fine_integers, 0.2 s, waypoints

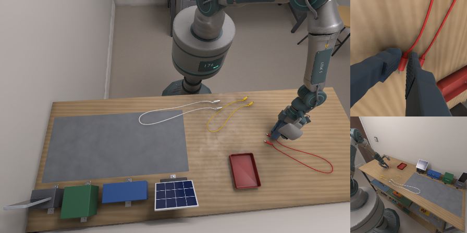R 655 122 24, 31 -31 -90, 64 -63 44, 14. Base. Camera 741 -453 852, -37 17 -91, 33 94 4
65540,12198,2378,25004,10428,2356,1410,0,0,0

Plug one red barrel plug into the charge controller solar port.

65568,12091,1843,25033,10362,2360,1410,0,0,0
